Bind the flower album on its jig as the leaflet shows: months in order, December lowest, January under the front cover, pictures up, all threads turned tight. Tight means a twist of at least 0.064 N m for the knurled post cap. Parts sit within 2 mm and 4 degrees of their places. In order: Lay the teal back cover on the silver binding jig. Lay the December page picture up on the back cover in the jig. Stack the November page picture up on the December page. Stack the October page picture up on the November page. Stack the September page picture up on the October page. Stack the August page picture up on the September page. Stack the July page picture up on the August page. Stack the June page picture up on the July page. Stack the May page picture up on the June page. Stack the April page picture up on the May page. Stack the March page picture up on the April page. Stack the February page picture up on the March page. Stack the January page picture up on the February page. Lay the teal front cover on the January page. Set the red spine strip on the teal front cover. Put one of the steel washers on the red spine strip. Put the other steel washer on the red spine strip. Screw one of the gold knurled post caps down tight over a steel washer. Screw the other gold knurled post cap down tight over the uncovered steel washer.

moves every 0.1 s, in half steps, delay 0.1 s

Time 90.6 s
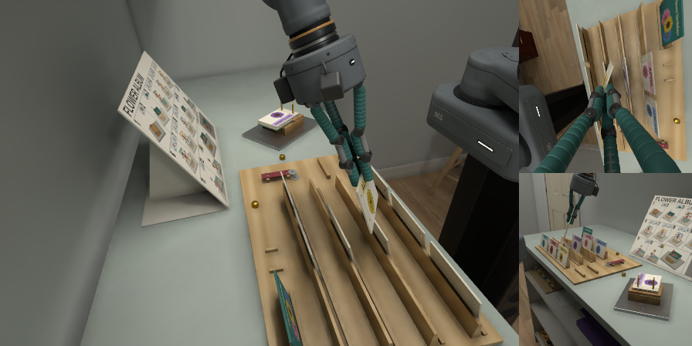C536 R532578351531592475420511441007e564489361

R514504621490552483500
R514504621490552483500
R512506621492552485500
R512506621492552485500e487522597
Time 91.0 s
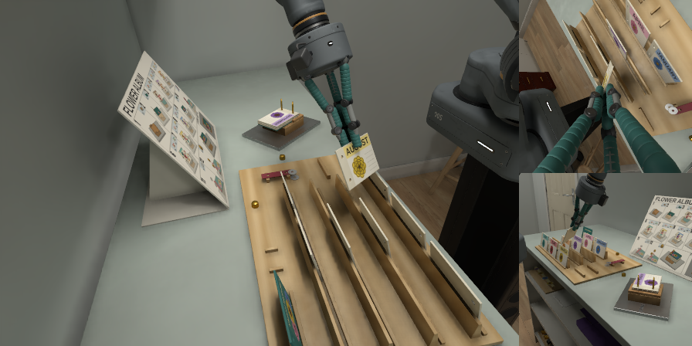C536 R535579378527585455404517476007e562488380

R512506621490552485500
R512510619490552485500
R511526612492548487500
R509546596492540489500
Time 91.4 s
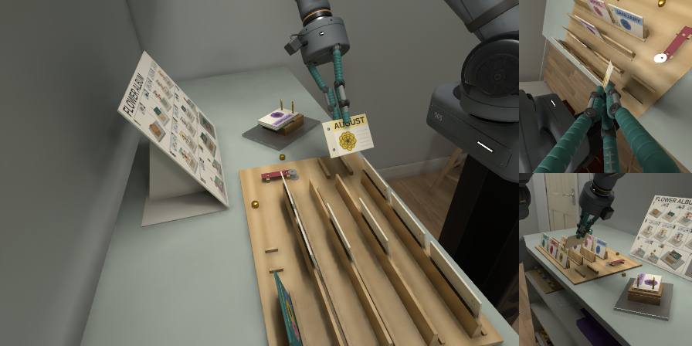C536 R538581404515579440405528513007e559493403

R506566558497524492500
R501578520
R498566500
R499544496504500501510
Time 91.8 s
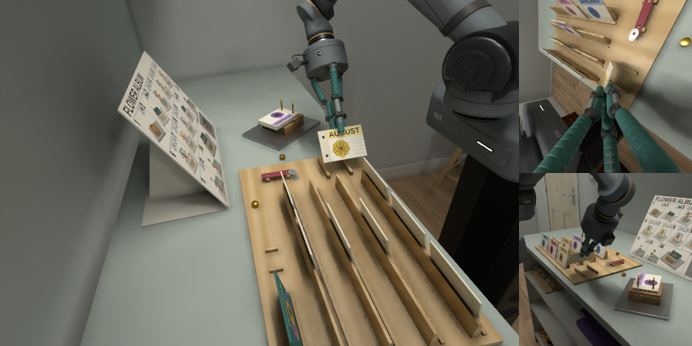C536 R539595414509576435409533526007e557503419

R500522500502500502507
Re503506496
hold
R500502500500500500507
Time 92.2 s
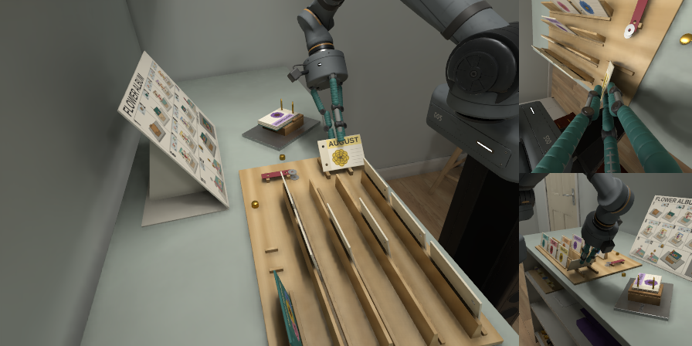C536 R539599414509577436409532526014e556506420

R498510514
R496522527500500500512
R494532531
R496536529502500500506
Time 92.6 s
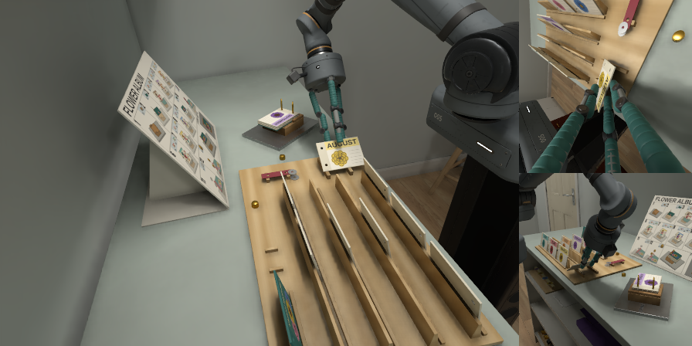C536 R539603418509576436409533526027e555509423

R496530529
R496518531500500502515
R497490525
R498466514504502499520
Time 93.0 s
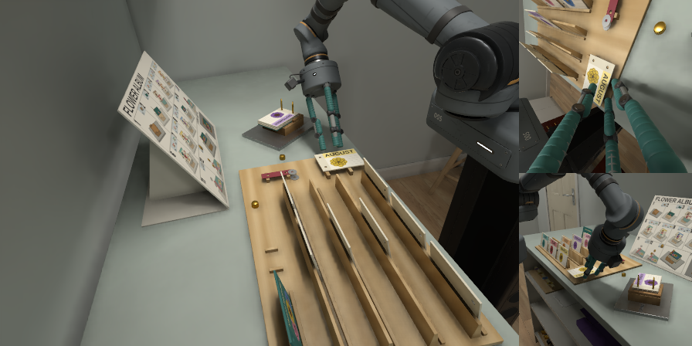C536 R538608424509576436409532526040e553514429

R500464500512508498500
R504476487520514497516
R507492477530522496500
R508500473538528495520
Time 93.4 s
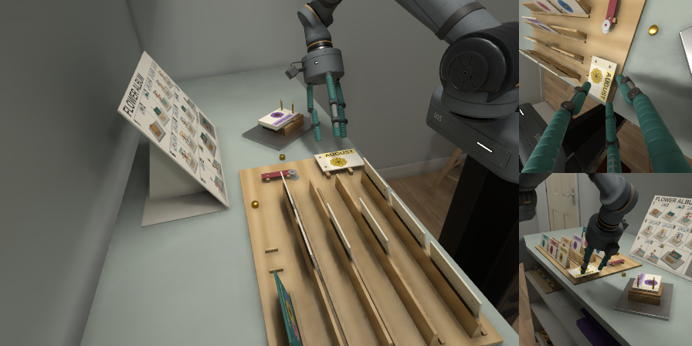C536 R538602424505583444412530536063e556507423

R510502468542530496500
R510502468544530494516
R510502470544530494500e542442406
R508502473544528494517e530444411
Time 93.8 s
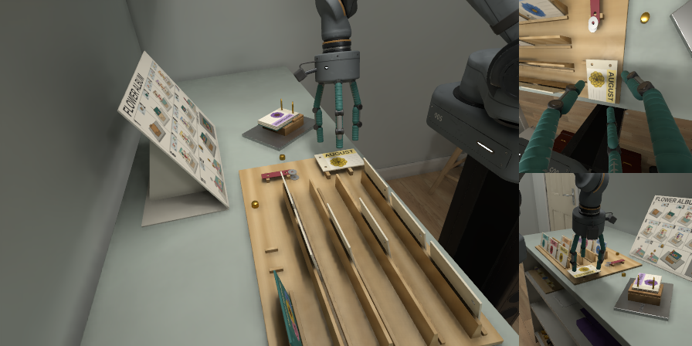C536 R540602417499596472424518563087e568496403

R509504475540526495500e524462424
R507506477532522496500e520476439
R504512487520514497500
R499518496
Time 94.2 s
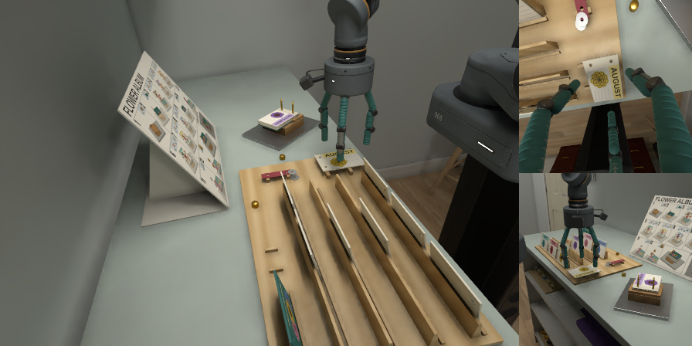C536 R542603411500600499438501578100e574487386

R500514502
hold
hold
hold
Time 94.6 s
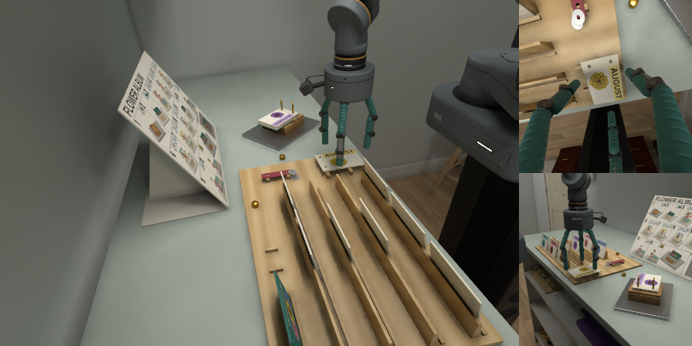C536 R542605412500600500439500579100e573487385

R498500500
hold
hold
hold
R498516500
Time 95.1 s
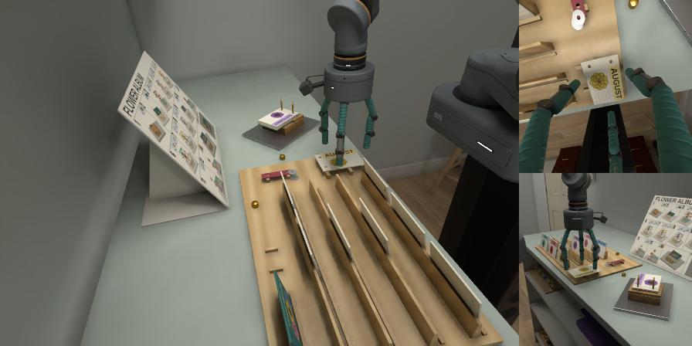C536 R542605412500600500439500579100e573487385

R496530501500502502495
R494532501
R494522501
R496512499
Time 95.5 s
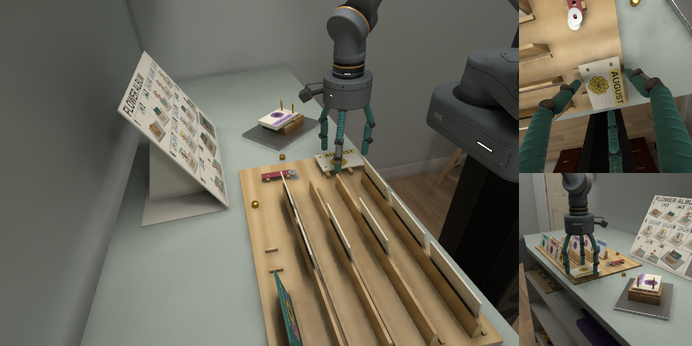C536 R541610412500600500439500579095e570490387

hold
hold
R500500500500500500481
hold
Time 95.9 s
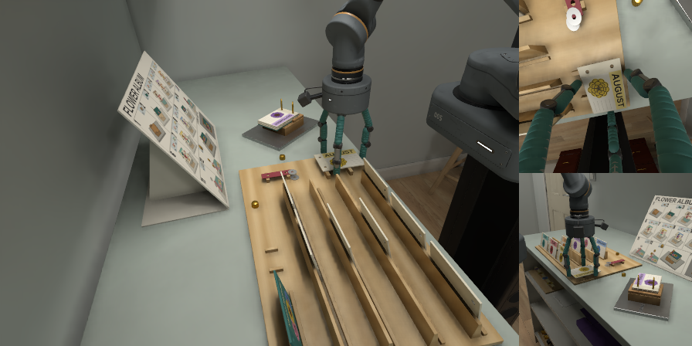C536 R541612411499600500439500579095e570491388

hold
hold
hold
hold
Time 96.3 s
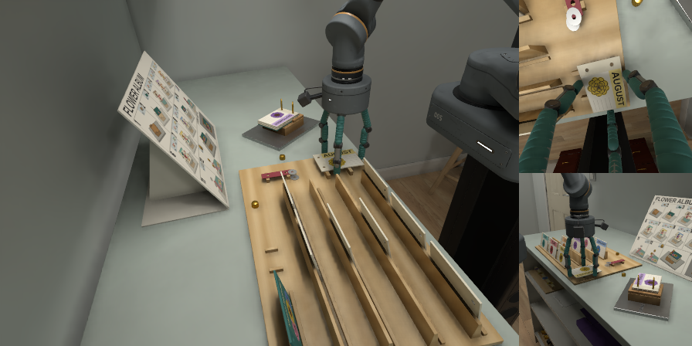C536 R541612411500600500439500579088e569491388

hold
hold
R500482500
R500462500
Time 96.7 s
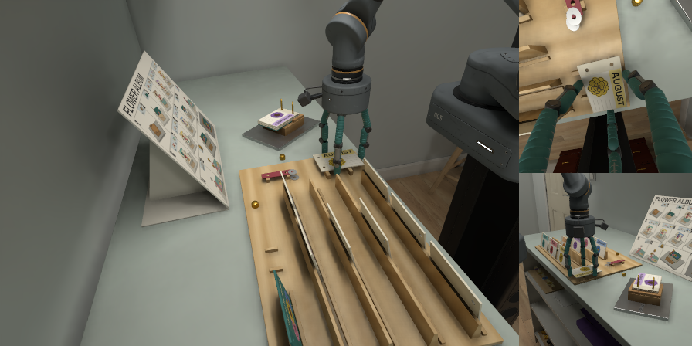C536 R541612411500600500439500579087e569491388

R502438500
R500422500
R500416500
R500420500
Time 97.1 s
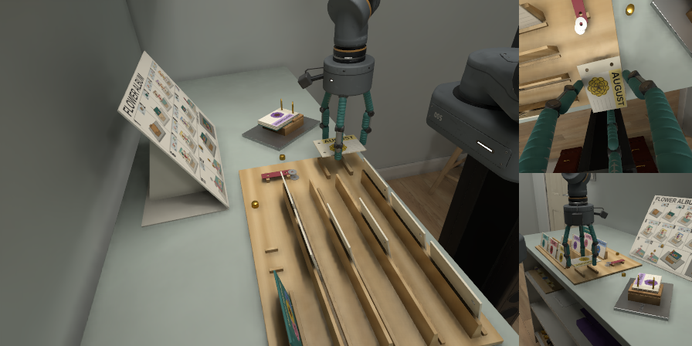C536 R541597412499600501439499579087e577483381

R500438498
R500458500
R500480500
hold
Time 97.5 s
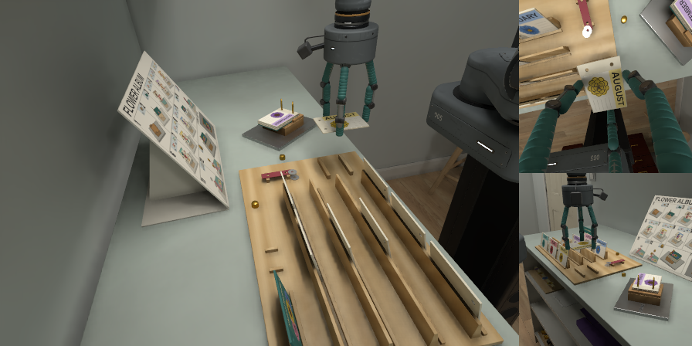C536 R541585411499600500439499579087e580480378

hold
R500500500
R498500502500496500500
R493500511500478500500
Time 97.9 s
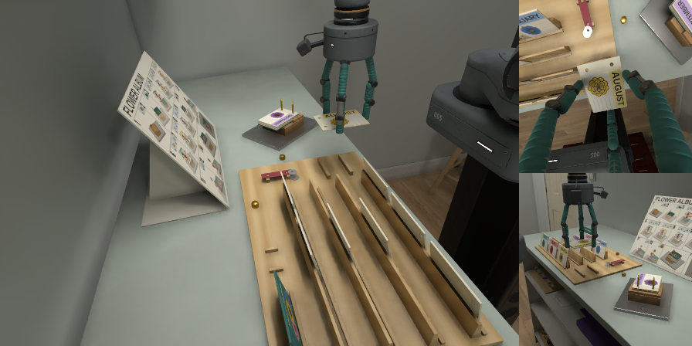C536 R541585411500600500439500579087e580480378

R487500520500458500500
R480500529500440500500
R475500536500426500500
R471500540500418500500e475518528
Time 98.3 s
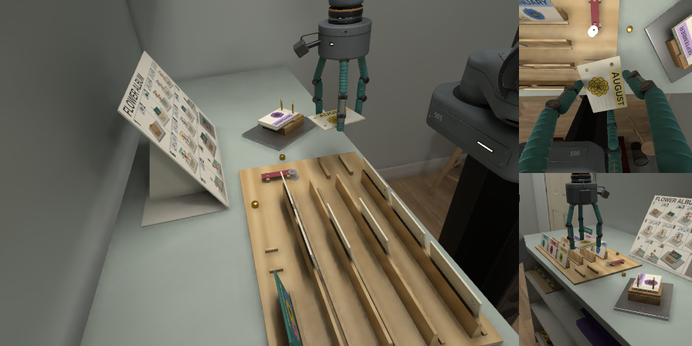C536 R538585415500600500419500558087e577481381

R473500540500418500500
R475498540500418502500
R473500540500416502500
R471500540500416500500
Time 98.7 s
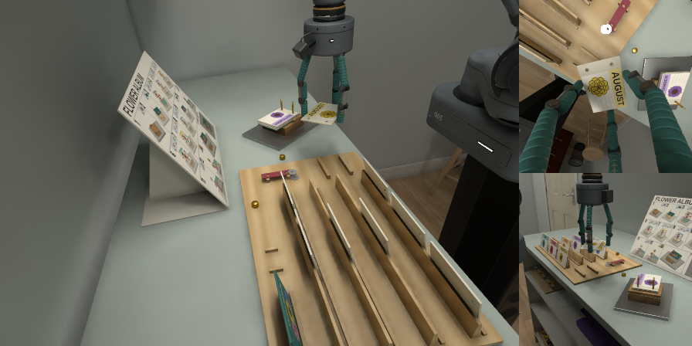C536 R532584424500600500400500500087e571484387

R471500538500418500500
R473500540500418502500
R475500540500416502500
R473500540502416502500
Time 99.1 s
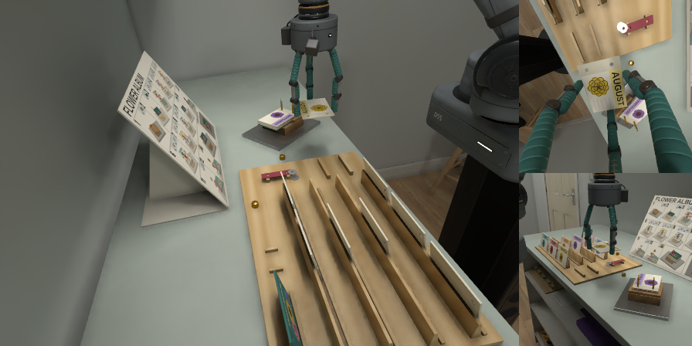C536 R526584433500600499419500441087e564487393

R471500540502418500500
R473500540500418500500e476522530
R473500540500416500500e476522530
R473500538500416502500e472512532
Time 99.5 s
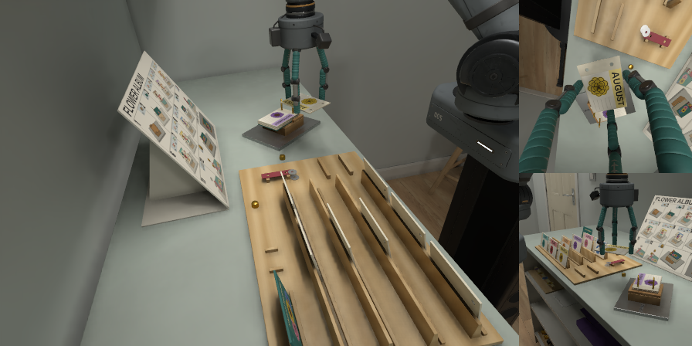C536 R520585443501600499478500403087e557492402

R471500538500418502500e476510530
R471500540500418502500
R475500540502416500500
R473500540502416502500
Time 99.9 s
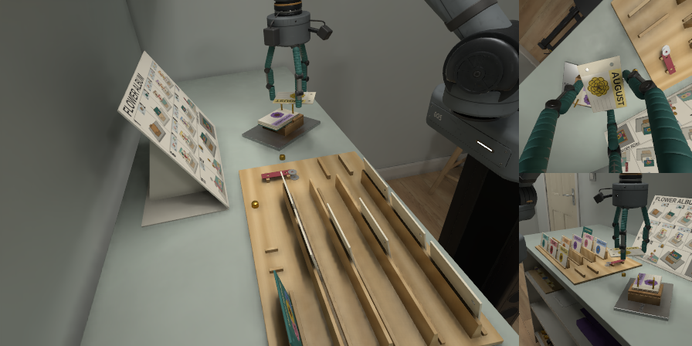C536 R514585451500600500540499408087e550494409

R473500540500418502500
R473500540500418500500
R475504538500420500500
R478522531500436502500
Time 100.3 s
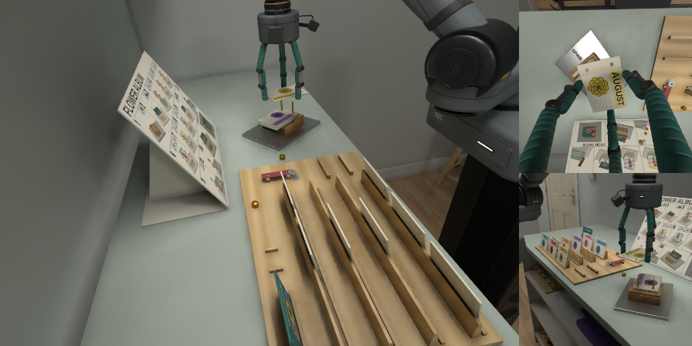C536 R508585460501600500586499449087e545496417

R485540520500458502500
R493544509502478502500
R498534502
R500518500
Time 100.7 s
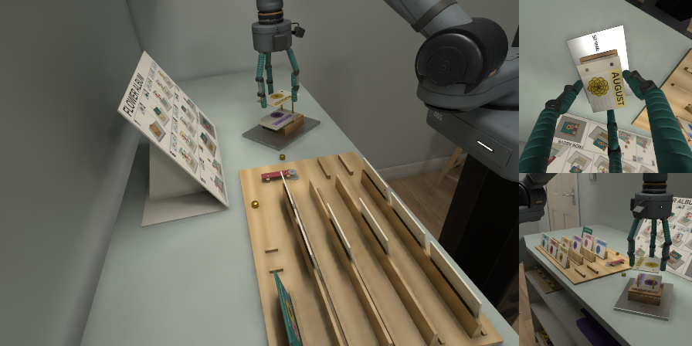C536 R505592464500600500597500475087e542499420

R500506500500500500500
hold
hold
hold
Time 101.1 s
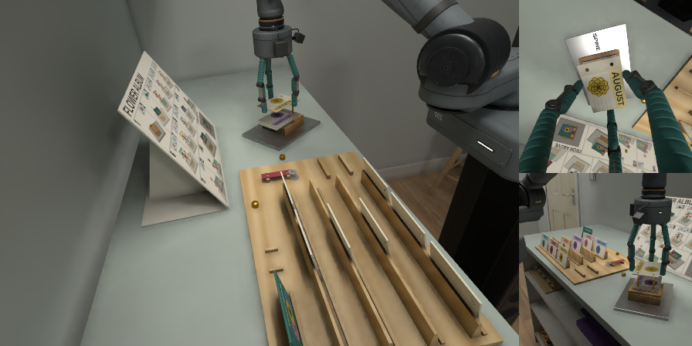C536 R505594464500600500597500475087e542500421

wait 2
R498502500
R496506501500500498500
R496512501
R498516500
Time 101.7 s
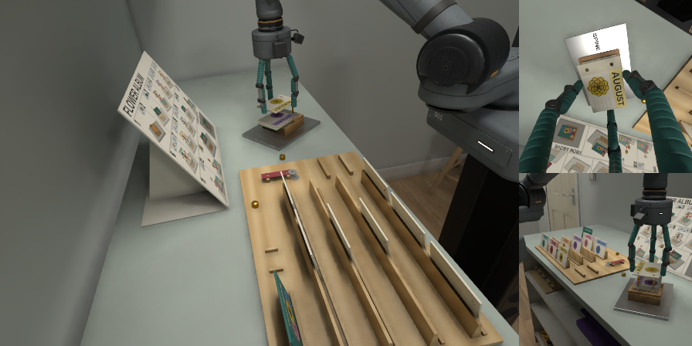C536 R505595464501600500597499475087e541501421

R500522500
R500530500
R500532500
R500528500e498520500
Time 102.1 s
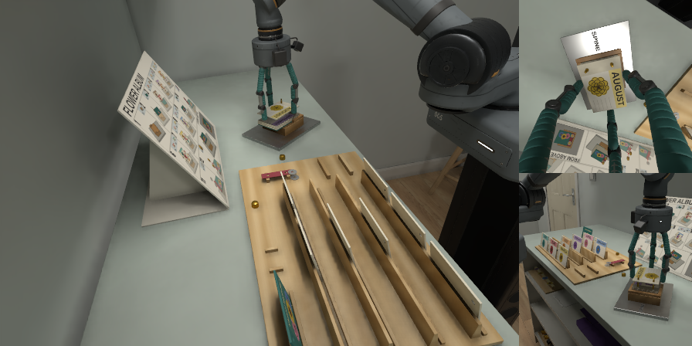C536 R505601464501600500597499475087e540503422

R502516500
hold
hold
hold
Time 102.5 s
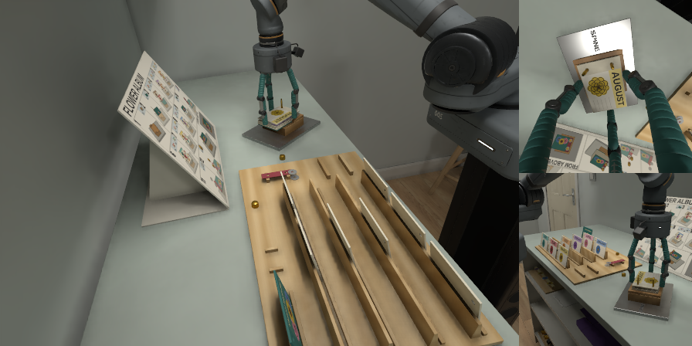C536 R505604464501600500597499475087e540506422

R500500500500500500511
hold
hold
hold
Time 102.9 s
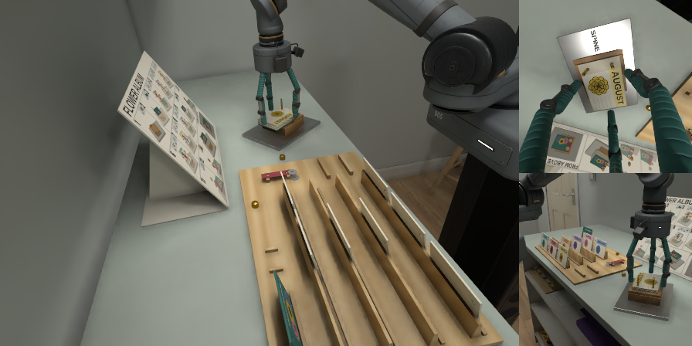C536 R505604464501600500597499475098e540506422

hold
hold
R500478500
R499456496502502500496
R507440475502510500500
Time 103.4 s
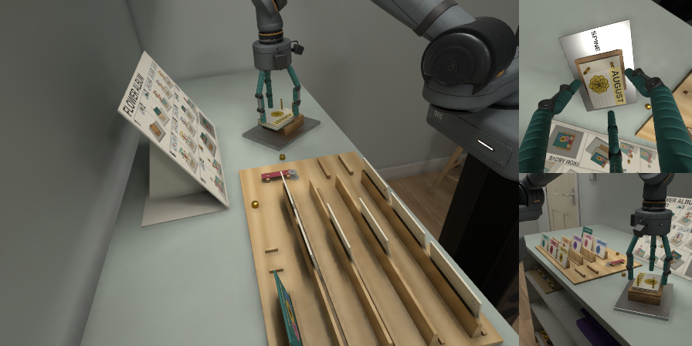C536 R505600464501600500597499475098e541505422

R515440448502522498488
R523460414503534496500
R527484389505544495491
R530496379507550495500
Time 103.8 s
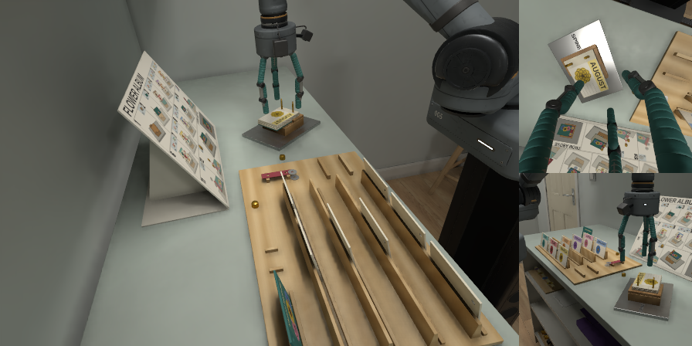C536 R508590450502600503590499457085e545496411

R534498378507550493489e534480411
R534498380505548493500e537484418
R532498379505550493488e536488423
R532498379505550493500
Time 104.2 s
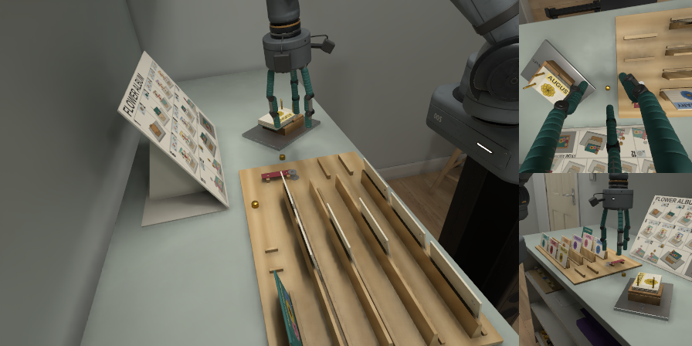C536 R516589421508599507564500423068e556490386

R532498379505550493488
R532498381505548495500
R530498379505548495489
R532498379505550495500
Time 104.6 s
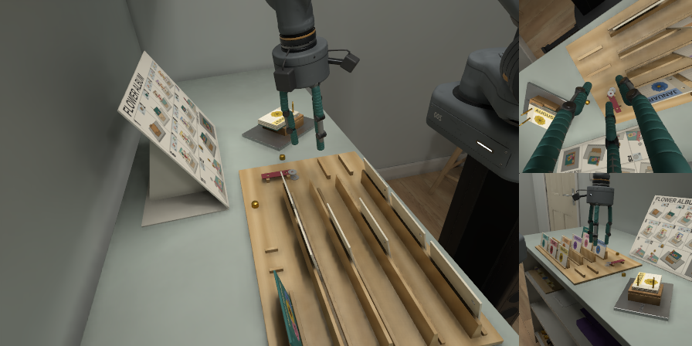C536 R521589397513599508536503407055e561488375

R532498379505550495489
R530498381505550495500
R530498381505550495488
R530498381505550495500e515514449
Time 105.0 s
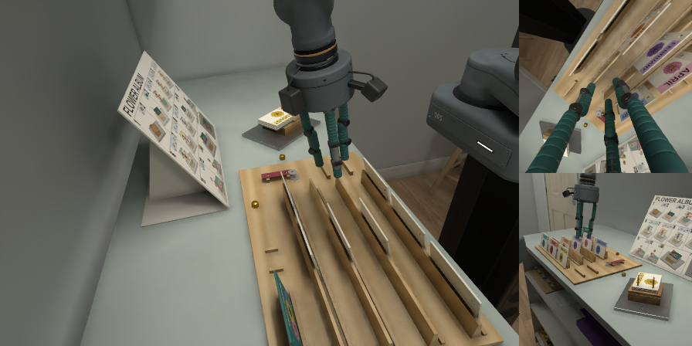C536 R528588371519598507500508400041e566487363

R529498385505546495492
R525500404503538496500
R519504429502530498500
R513514460500518498500
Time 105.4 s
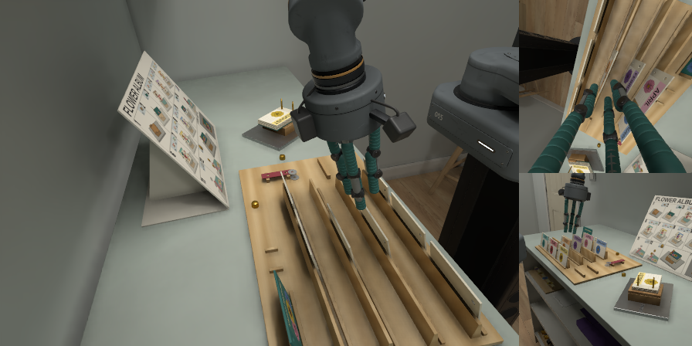C536 R534588348524597505469513406031e569489352

R508518487
R504514499498502500500
hold
hold
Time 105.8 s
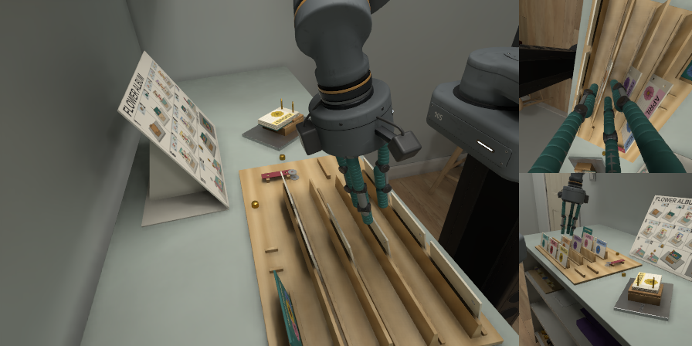C536 R535591345525597504463513408031e569491350

hold
R500500500
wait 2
R502516498
R504532497498500500489
R508534499
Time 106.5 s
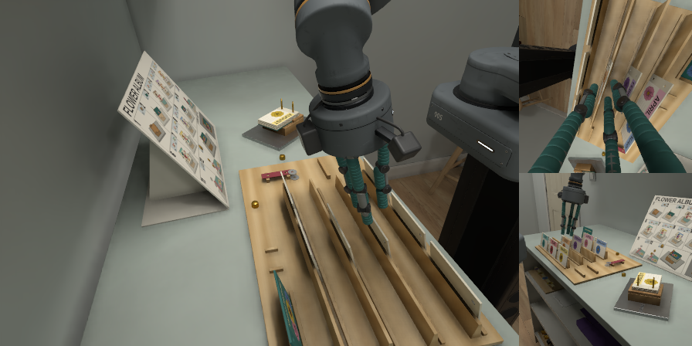C536 R536594344525597503464512408030e568492350

R510526501498500502500
R508516501
hold
hold
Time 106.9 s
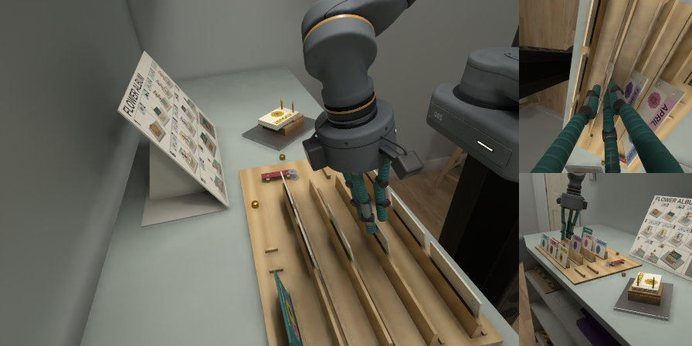C536 R537598344524597502464511408020e568493350

R500500500500500502480
hold
R502498500500500500500
R500500500
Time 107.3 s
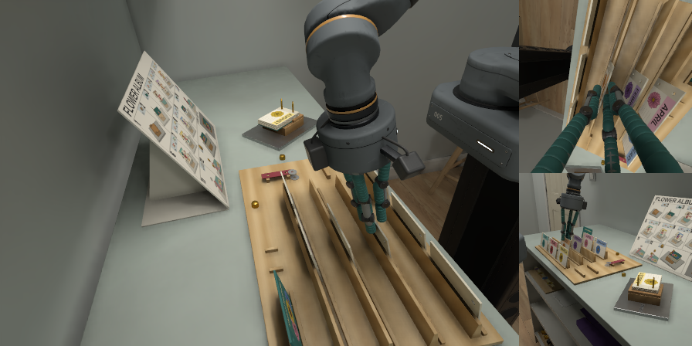C536 R537598344523597502463511408015e569492350

hold
hold
hold
hold
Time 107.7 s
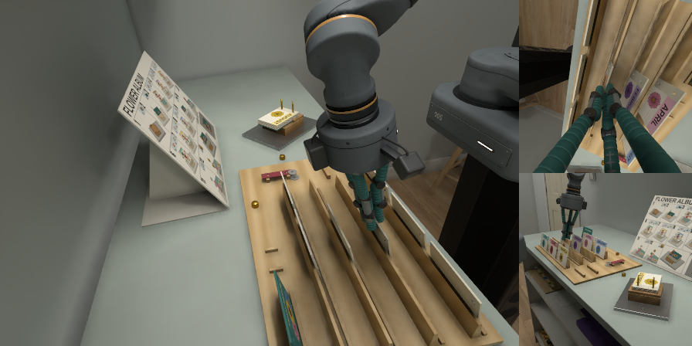C536 R537598344523597502463511408008e569493350

hold
hold
R500478500
R500454500
R500426502
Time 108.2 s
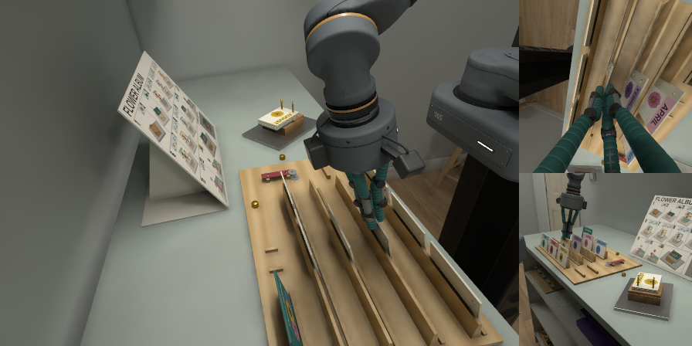C536 R537597344523597502463511408007e570492350

R501412506500504498500
R503422536497524492500
R504448572492546485500
R503478600485562480500
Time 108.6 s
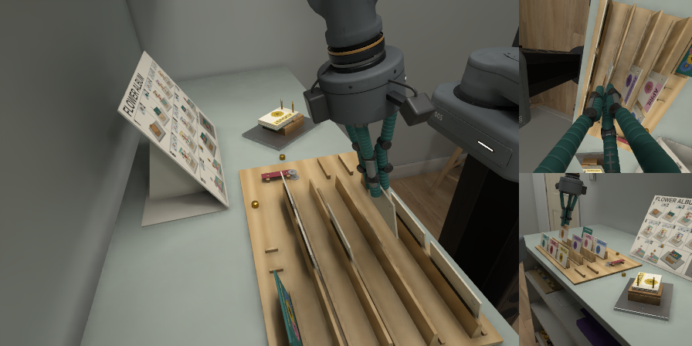C536 R538579349525597498453510412007e574484357

R501500613485570478500e457510586
R504508617485574478500
R503508615487574480500
R501508615487574480500
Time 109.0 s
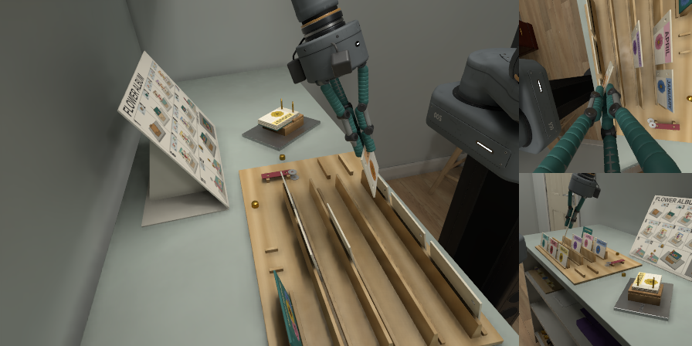C536 R539578374531590470416512447007e565486377

R502508617487572480500
R500508617487572480500
R499512615487572480500
R500530603489564481500e491548610
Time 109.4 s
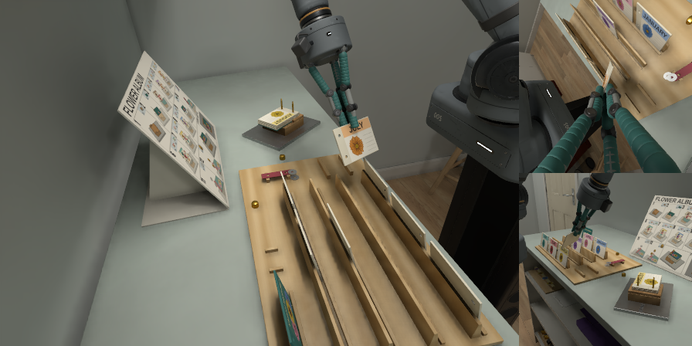C536 R539580399521581446403523497007e558492403

R499552585492552487500e497556597
R500570548495530493500
R500578516500512498500
R498564500
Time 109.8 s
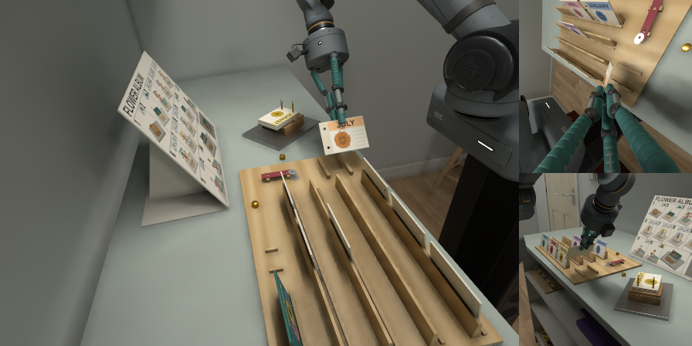C536 R539589414509575435409533525007e557501418

R497540496504498501510
R500520500504498501507
hold
hold
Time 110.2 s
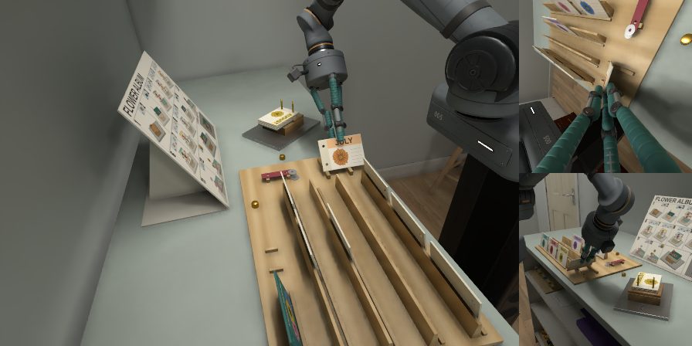C536 R539599414509576436409533526014e556506421

R500500500500500500507
R498510512500500500500
R496522527500500500511
R494532531
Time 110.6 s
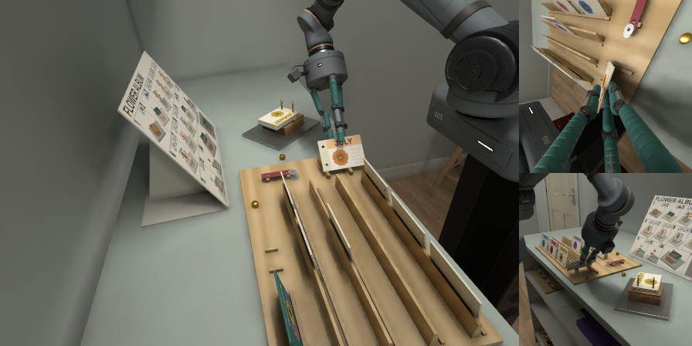C536 R539600415509576436409532526021e556507422

R496536529500500500508
R496530529502500502500
R496518531502500502515
R495490525
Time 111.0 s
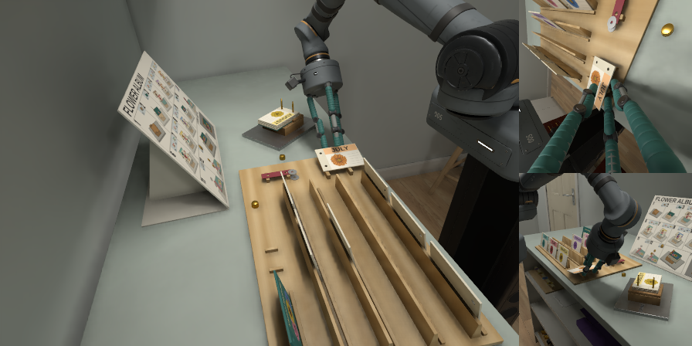C536 R538607422509576436409533526033e553513428

R498466514504502499520
R500464502512508498500
R505476489520514497516
R507492477530522496500
